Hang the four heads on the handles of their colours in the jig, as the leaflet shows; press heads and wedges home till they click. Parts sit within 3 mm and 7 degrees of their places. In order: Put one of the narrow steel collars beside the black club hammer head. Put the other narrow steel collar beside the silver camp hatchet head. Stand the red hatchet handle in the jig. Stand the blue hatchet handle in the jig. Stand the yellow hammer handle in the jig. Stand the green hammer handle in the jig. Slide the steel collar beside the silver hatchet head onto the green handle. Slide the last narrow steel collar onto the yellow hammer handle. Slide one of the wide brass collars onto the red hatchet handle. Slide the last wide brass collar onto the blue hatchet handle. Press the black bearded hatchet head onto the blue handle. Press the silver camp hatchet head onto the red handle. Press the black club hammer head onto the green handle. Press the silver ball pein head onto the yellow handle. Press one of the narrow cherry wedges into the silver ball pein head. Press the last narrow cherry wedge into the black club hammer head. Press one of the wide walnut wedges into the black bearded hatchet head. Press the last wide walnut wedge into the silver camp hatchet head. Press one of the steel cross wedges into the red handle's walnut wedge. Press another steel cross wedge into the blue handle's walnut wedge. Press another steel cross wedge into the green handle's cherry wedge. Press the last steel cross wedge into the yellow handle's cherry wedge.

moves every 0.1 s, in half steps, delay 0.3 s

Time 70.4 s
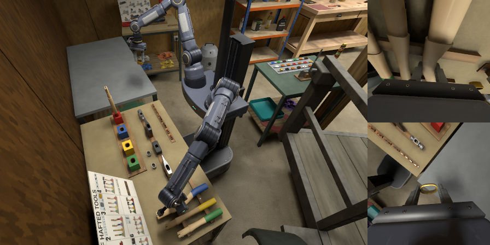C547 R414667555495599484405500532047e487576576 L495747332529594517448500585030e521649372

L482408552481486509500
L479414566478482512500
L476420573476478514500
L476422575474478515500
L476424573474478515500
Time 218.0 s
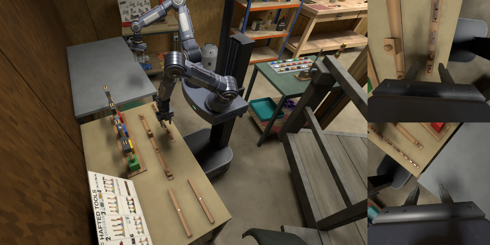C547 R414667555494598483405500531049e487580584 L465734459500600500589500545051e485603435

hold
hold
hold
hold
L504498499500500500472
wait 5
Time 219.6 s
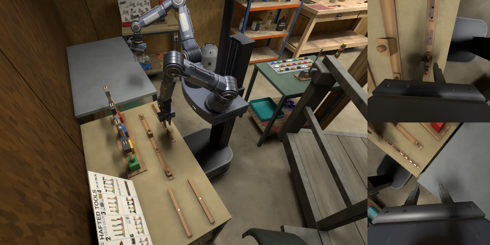C547 R414667555494598483405500531049e487580584 L466735459500600500589499545023e484603436

L500538498
L502532500
L502520500
L502508500
hold
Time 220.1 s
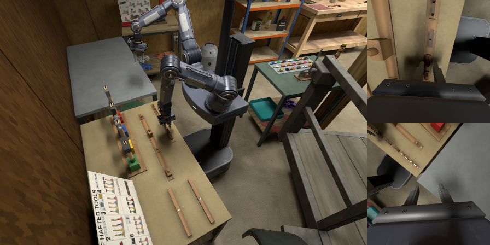C547 R414667555494598483405500531049e487580584 L466744459501600500589499545023e479611440

hold
hold
L502498500500500500477
hold
hold
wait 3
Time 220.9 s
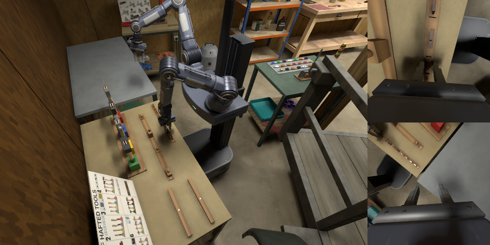C547 R414667555494598483405500531049e487580584 L466746459501600500589499545023e479612441

hold
hold
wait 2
L502484500
L502464498
L497442494
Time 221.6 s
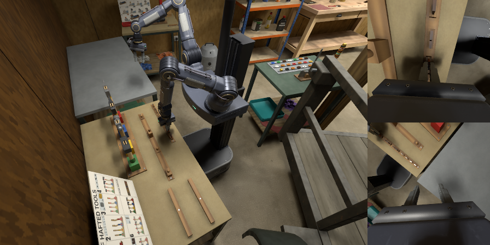C547 R414667555494598483405500531049e487580584 L466746459501600500589499545005e479612441

L490428490
L472420480
L456416469
L444420459
L440422456
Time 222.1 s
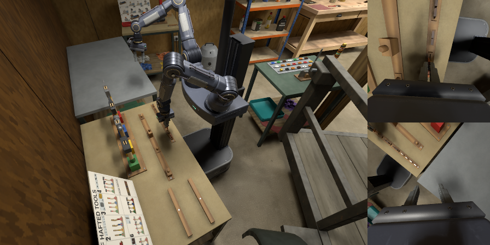C547 R414667555494598483405500531049e487580584 L462731457500600500589500545005e487602431

L440426456
L440426456
L440426456
L438424456
L438426456
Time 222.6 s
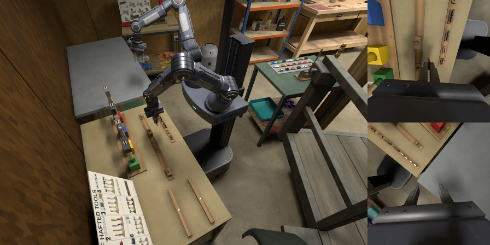C547 R414667555494598483405500531049e487580584 L446710446501600500589499545005e496597418

L437426454
L437426454
L439426454
L440426456
L440424456
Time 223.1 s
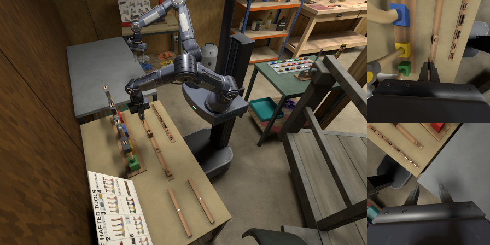C547 R414667555494598483405500531049e487580584 L429690434501600500589499545005e497597416

L447434460
L456444467
L467458475
L479472483
L490486490
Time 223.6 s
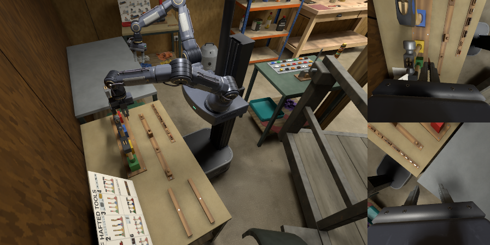C547 R414667555494598483405500531049e488580584 L414672424501600501589499545005e491603418

hold
hold
hold
hold
hold
hold
